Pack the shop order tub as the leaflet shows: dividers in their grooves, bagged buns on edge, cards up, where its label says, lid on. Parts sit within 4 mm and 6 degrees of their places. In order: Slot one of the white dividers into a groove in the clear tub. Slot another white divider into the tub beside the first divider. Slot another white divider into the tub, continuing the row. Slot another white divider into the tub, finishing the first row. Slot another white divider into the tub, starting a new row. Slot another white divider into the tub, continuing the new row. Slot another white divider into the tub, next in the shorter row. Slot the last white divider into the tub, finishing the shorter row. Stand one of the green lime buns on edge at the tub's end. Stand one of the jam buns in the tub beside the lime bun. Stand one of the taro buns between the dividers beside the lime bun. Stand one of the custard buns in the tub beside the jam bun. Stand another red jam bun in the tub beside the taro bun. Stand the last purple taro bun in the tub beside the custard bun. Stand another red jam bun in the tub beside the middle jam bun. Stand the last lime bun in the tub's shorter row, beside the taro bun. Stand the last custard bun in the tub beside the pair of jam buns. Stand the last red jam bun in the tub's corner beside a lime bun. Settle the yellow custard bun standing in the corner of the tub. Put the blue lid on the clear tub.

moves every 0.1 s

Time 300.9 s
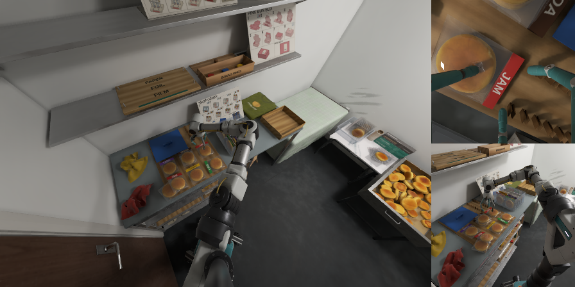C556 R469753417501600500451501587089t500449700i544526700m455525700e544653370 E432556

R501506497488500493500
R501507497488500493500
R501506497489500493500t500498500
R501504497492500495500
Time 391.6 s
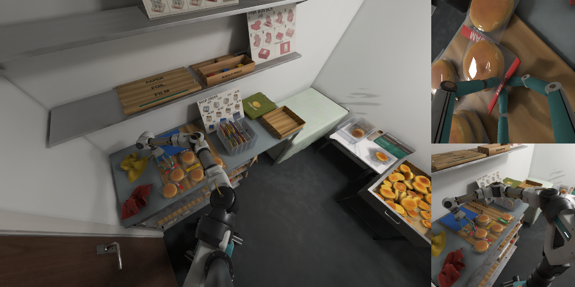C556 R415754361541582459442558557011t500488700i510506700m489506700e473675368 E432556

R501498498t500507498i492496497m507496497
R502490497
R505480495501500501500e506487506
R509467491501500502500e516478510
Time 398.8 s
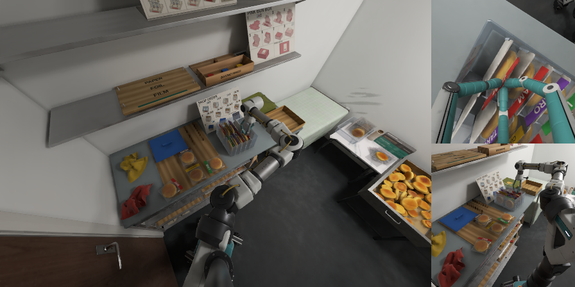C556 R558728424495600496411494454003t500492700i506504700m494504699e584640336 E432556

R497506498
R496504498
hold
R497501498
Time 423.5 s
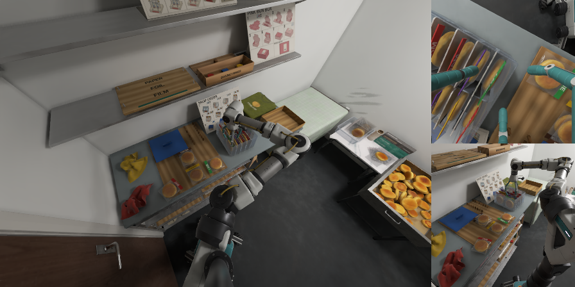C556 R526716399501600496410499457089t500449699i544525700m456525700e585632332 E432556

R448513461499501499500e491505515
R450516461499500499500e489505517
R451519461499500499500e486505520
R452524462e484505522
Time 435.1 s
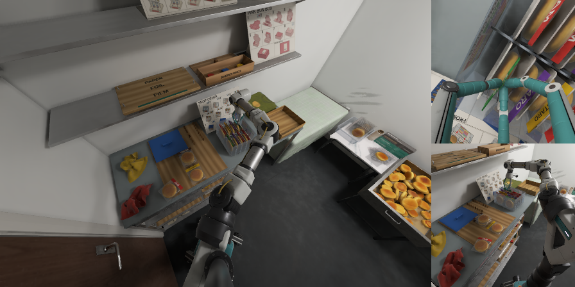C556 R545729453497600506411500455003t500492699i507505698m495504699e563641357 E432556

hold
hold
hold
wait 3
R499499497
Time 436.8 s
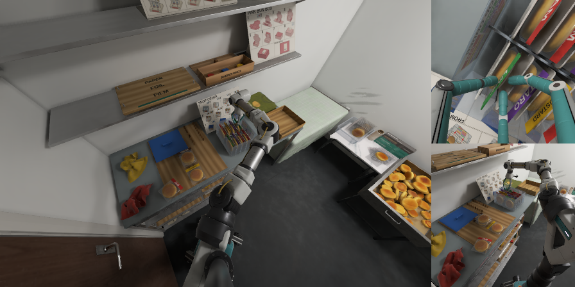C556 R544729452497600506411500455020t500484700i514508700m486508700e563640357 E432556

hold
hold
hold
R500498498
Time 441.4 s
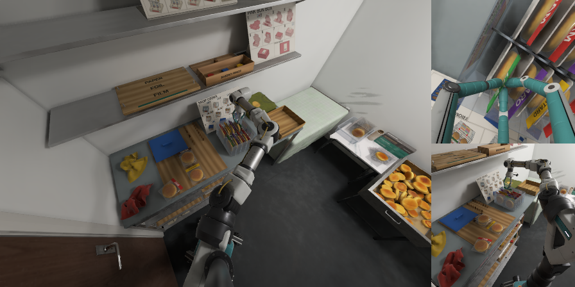C556 R545726453498600505411500455005t500492700i507505700m492505700e563640357 E432556

hold
hold
hold
hold
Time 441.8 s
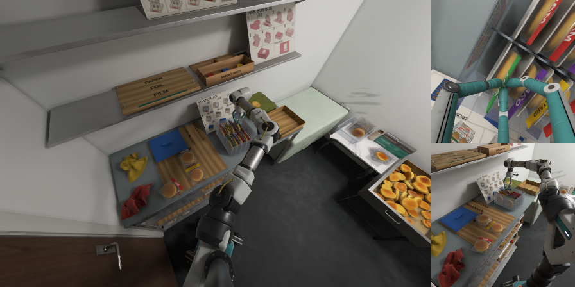C556 R545726453498600505411500455005t500492700i507505700m492505700e563640357 E432556

hold
hold
hold
hold
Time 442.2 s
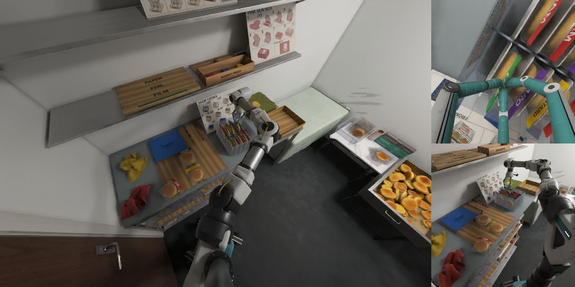C556 R545726453498600505411500455005t500492700i507505700m492505700e563640357 E432556

hold
hold
hold
hold
R499499498
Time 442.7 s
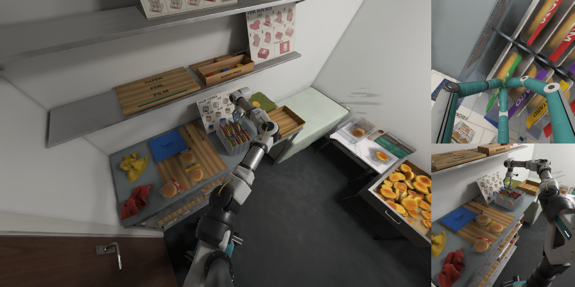C556 R545726453498600505411500455005t500492700i507505700m492505700e563640357 E432556

R499501499
R499504500500501500500
R499505500
R499505499
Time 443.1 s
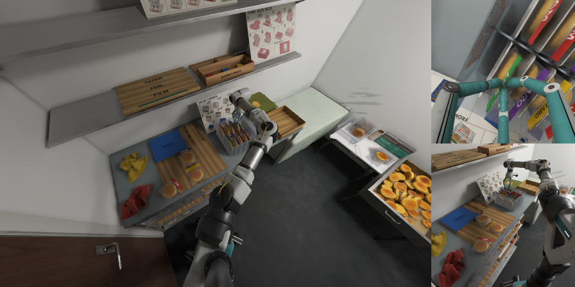C556 R545728453497600505410500456005t500492700i507505700m492505700e562641357 E432556

R498504498501501500500
R497504497
R497502497
R498501497500500500500
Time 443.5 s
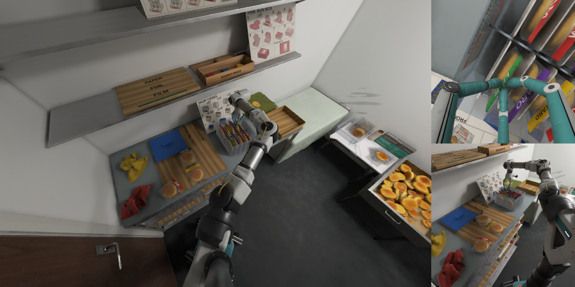C556 R544729453498600506410500456005t500492700i507505700m492505700e562641357 E432556

hold
R499499497
hold
hold
hold
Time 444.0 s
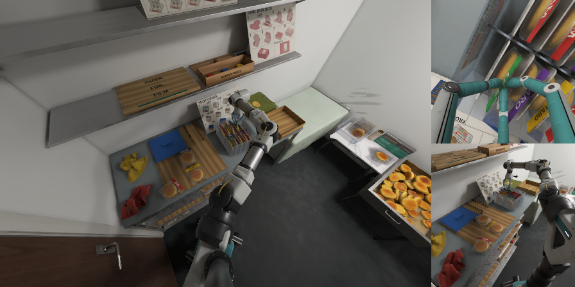C556 R544730453498600506410500456005t500492700i507505700m492505700e563641357 E432556

hold
Rt500500499i501499500m499500500
Rt500495500i504501500m496502500
Rt500492500i506503500m494503500
Rt500493500i505503500
hold
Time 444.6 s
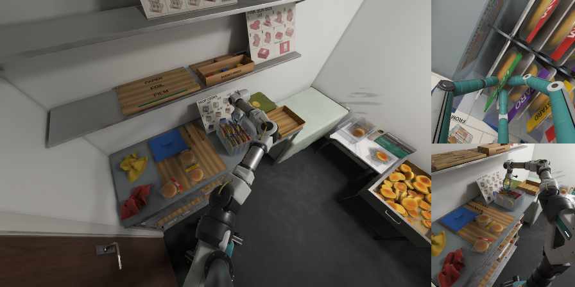C556 R544729453498600506410500456017t500485700i513507700m487508700e563641357 E432556

hold
Rm499500500
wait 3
R500497498
R500494498
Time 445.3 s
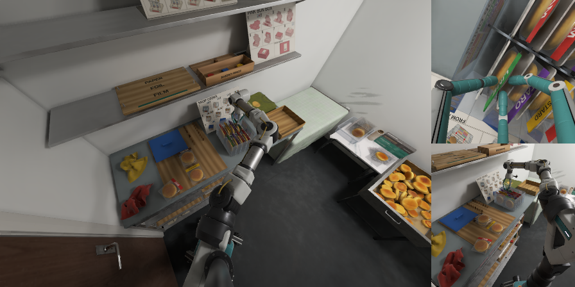C556 R544729453498600506410500456020t500484700i514508700m486508700e563641357 E432556

R500489498
R500485498
R500481498
R500481498
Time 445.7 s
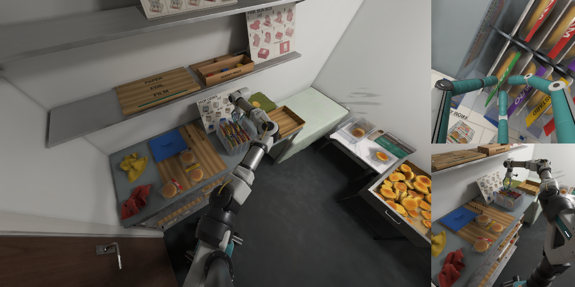C556 R544725453498600506410500456020t500484700i514508700m486508700e563640357 E432556

R500485498
hold
hold
hold
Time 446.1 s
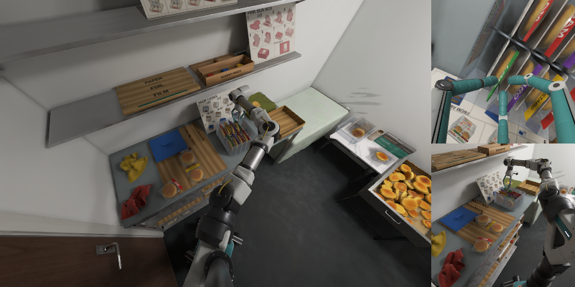C556 R544722453498600506410500456020t500484700i514508700m486508700e563639356 E432556

hold
Re495510506
Re497515505
Re498519504
Re497519505
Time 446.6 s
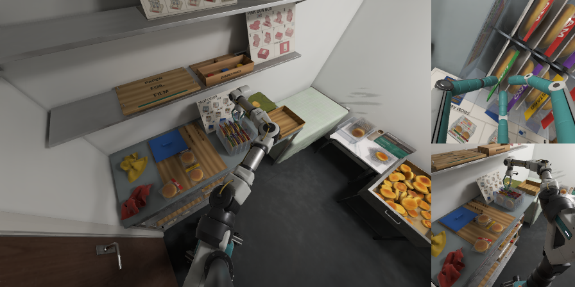C556 R544722453498600506410500456020t500484700i514508700m486508700e564642356 E432556

Re496520506
Re496520505
Re495521506
hold
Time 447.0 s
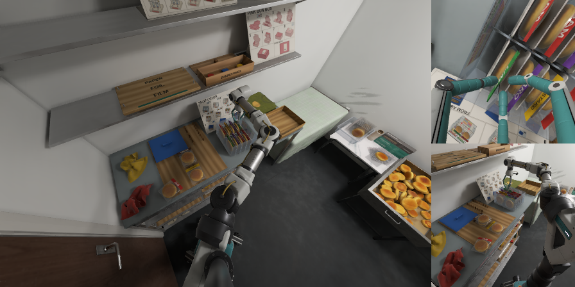C556 R544722453497600506410500456020t500484700i514508700m486508700e565648356 E432556

hold
hold
hold
R497488496500501500500t500498500i502501500m498501500
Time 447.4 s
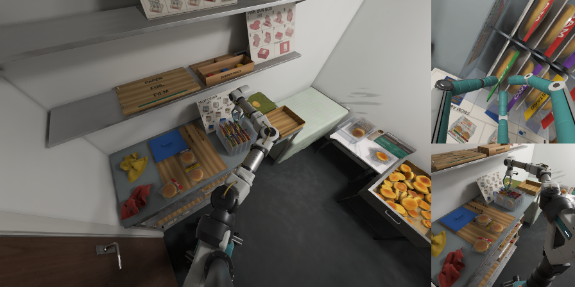C556 R544722453498600506410500456020t500484700i514508700m486508700e565650356 E432556

R493479492500503500500t500492500i507504500m493504500
R482477482500507500500t500487500i512507500m489507500e504501497
R471482471499512500500t500484500i515508500m486508500
R460490461498517501500t500484500i515509500m485509500
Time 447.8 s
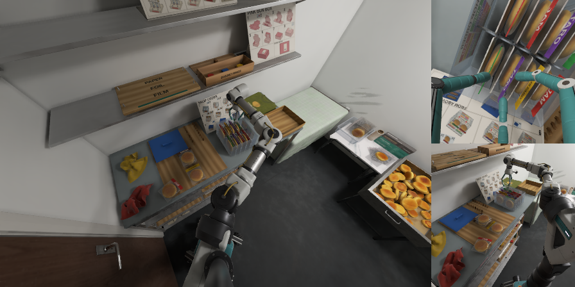C556 R539716448498600506407500463046t500470700i525515700m475515700e568649354 E432556

R454496456498519501500t500483500i515509500m485509500
R451500453498521501500t500484500i514508500m485508500
R450501452498521501500
R450502451498521501500m495503500e503501497
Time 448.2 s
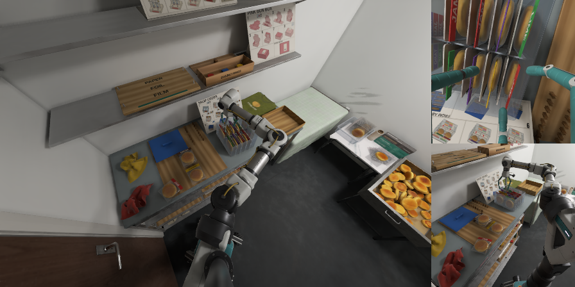C556 R520716432499600505401499489088t500449700i543525700m456525700e572648350 E432556

R450503452498521500500e499503501
R451505452498522500500
R451507452497522501500
R452509452498523501500
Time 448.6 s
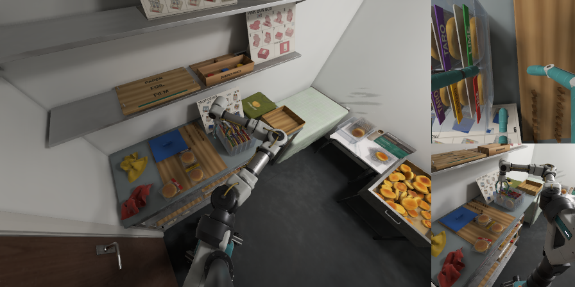C556 R504718416500600503401499515089t500449700i544525700m456526700e573648350 E432556

R452511452498523501500
R453513452498523501500e489504510
R453516452498523501500e485506513
R454518452498523500500
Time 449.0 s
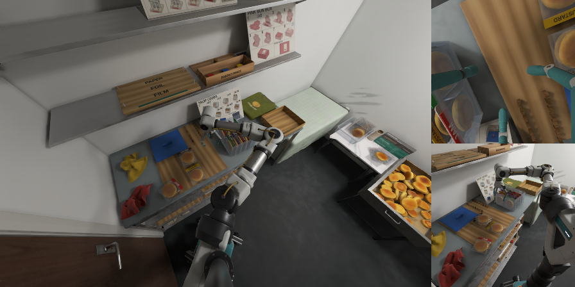C556 R487723400500600502409499541089t500449700i544525700m456526700e569649354 E432556

R455520453499523500500
R456523453499523500500
R457524453499523501500
R458526453499523501500
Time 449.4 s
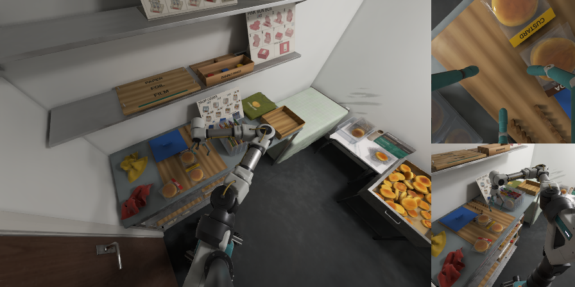C556 R472731384501600501423500564089t500449700i544525700m456526700e562650360 E432556

R459528454499523501500
R462528458499522501500
R467527462499520501500
R473524467500517501500
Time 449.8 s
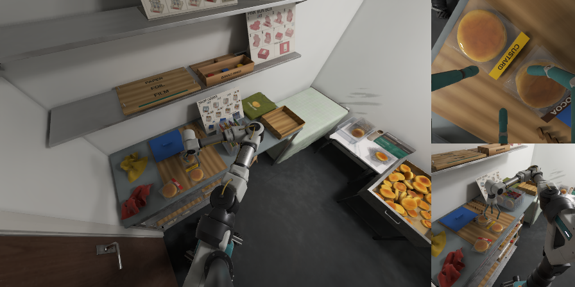C556 R460741371501600500442501581089t500449700i544525700m456526700e551652366 E432556

R478520473500514501500
R486512482500509501500
R493505490
hold
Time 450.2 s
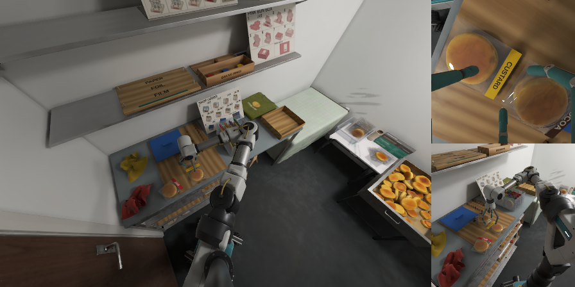C556 R455746365500600500450500587089t500449700i544525700m456526700e545655369 E432556

R500499498500500500500
hold
hold
R501507498502500501500
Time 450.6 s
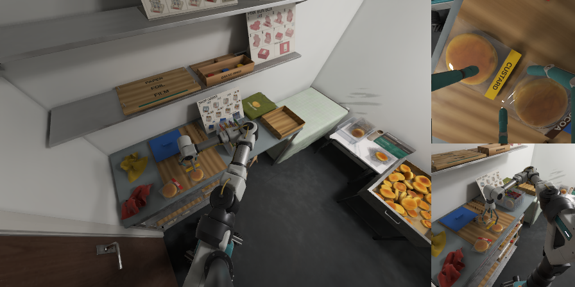C556 R455746365500600500450500587089t500449700i544525700m456526700e544655370 E432556

R501514497504500502500
R501519497504500502500
R500517498
R501514497498500499500
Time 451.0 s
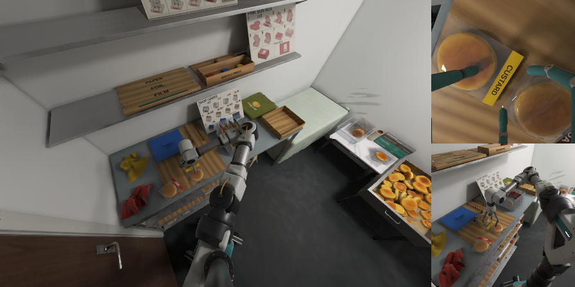C556 R455752365499600503450496587089t500449700i544525700m456526700e544655370 E432556

R501509497494501497500
R502507497490501494500
R501506497488500493500i501501499
R501507497488500493500t500498500
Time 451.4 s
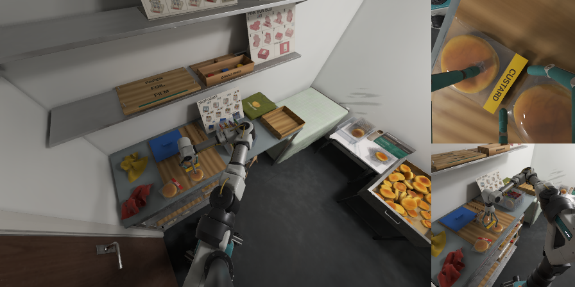C556 R455754364505600492451509587089t500451699i545526699m455526700e541657371 E432556

R502507497488500493500t500497500m500500499
hold
R501502497t500495500
hold
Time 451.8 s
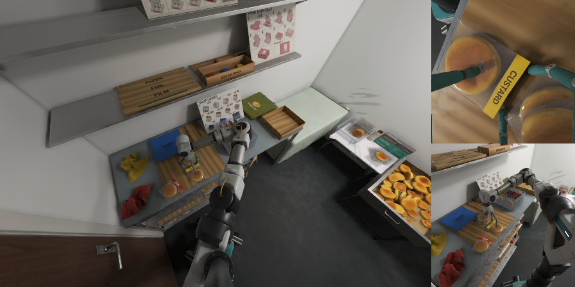C556 R456756363510598483452520585089t500451699i545526699m456526699e537658372 E432556

R501500497499500500500t500495501m500500501
Rt500495501
R501500498500500500500
hold
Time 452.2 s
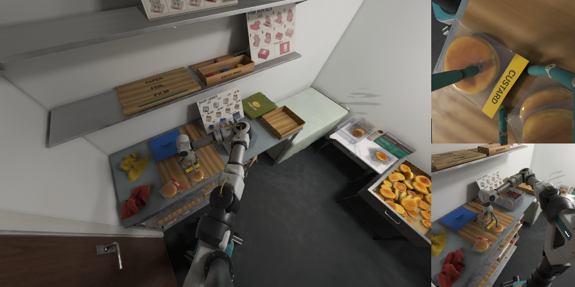C556 R456756363510598482452520585090t500449700i545526699m455526700e537658372 E432556

Rt500496500
hold
R503499497498500499500t500504500i495497501m504497500
R506499495494500496500t500511500i491495501m509495500
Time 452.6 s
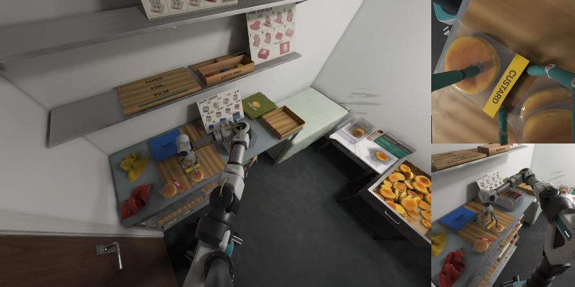C556 R456756363511598481452522585084t500452699i543525700m458524700e536658372 E432556

R508497495489500493500t500512500i489494500m510494499
R506495497485500491500t500512500i490494500m511494500
R502494501482500489500t500512500i489494500m510494500
R498495504480500489500t500512500i490494500m510494500
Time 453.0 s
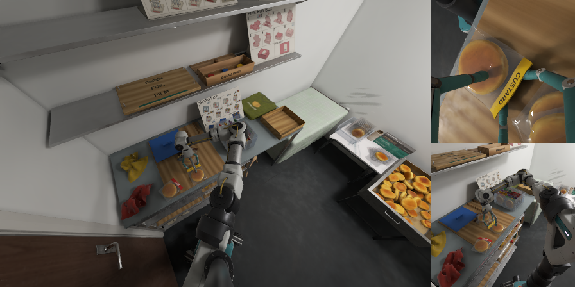C556 R458754361521591464456542579053t500469699i529517700m471517700e531660374 E432556

R496496505482499490500t500512500i489494500m511494500
R495498505486500493500t500512500i489493500m511494500e469507505
R496499504492500495500t500512500i489493500m510494500
R497500503t500512500i489493500m511493500
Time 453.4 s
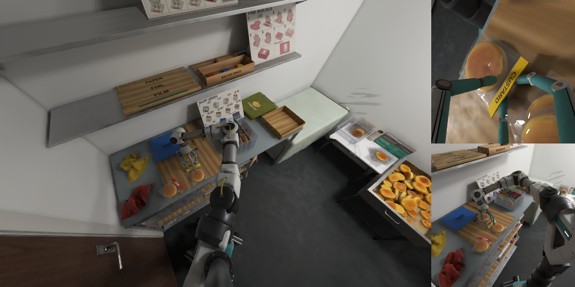C556 R458754362528582450460557571024t500483700i516510700m483510700e522662375 E432556

R499500502t500505500i490494500m511493500
Rt500506499i494496499m505496499
Rt500502500m502498499
Rt500507498i493496497m506496497
